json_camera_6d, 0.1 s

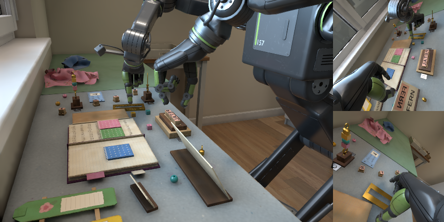R -133 -56 910, -3 93 35, -20 -35 91, 71, tips 15 -12 123, 15 104 124, 6 44 74, -10 40 66, -22 39 60. L 18 -24 561, -1 93 37, 94 14 -32, 14, tips 15 -26 125, 15 -68 125, 6 -43 74, -10 -40 66, -22 -39 60. Base. Camera 330, 2 -93 -36
{"right": {"position": [-0.133, -0.056, 0.910], "rotation": [-0.979, 0.048, -0.198, -0.202, -0.353, 0.914], "gripper": 0.071, "thumb": [0.015, -0.012, 0.123], "index": [0.015, 0.104, 0.124], "middle": [0.006, 0.044, 0.074], "ring": [-0.010, 0.040, 0.066], "little": [-0.022, 0.039, 0.060]}, "left": {"position": [0.018, -0.024, 0.561], "rotation": [0.348, -0.344, 0.872, 0.937, 0.142, -0.318], "gripper": 0.014, "thumb": [0.015, -0.026, 0.125], "index": [0.015, -0.068, 0.125], "middle": [0.006, -0.043, 0.074], "ring": [-0.010, -0.040, 0.066], "little": [-0.022, -0.039, 0.060]}, "base": [0.000, 0.000, 0.000]}

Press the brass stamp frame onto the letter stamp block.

{"right": {"position": [-0.134, -0.054, 0.910], "rotation": [-0.979, 0.048, -0.198, -0.202, -0.353, 0.914], "gripper": 0.052, "thumb": [0.015, 0.004, 0.123], "index": [0.014, 0.092, 0.125], "middle": [0.006, 0.044, 0.074], "ring": [-0.010, 0.041, 0.066], "little": [-0.021, 0.039, 0.059]}, "left": {"position": [0.018, -0.024, 0.561], "rotation": [0.348, -0.344, 0.872, 0.937, 0.142, -0.318], "gripper": 0.015, "thumb": [0.015, -0.026, 0.124], "index": [0.015, -0.068, 0.125], "middle": [0.006, -0.043, 0.074], "ring": [-0.010, -0.040, 0.066], "little": [-0.021, -0.039, 0.059]}, "base": [0.000, 0.000, 0.000]}
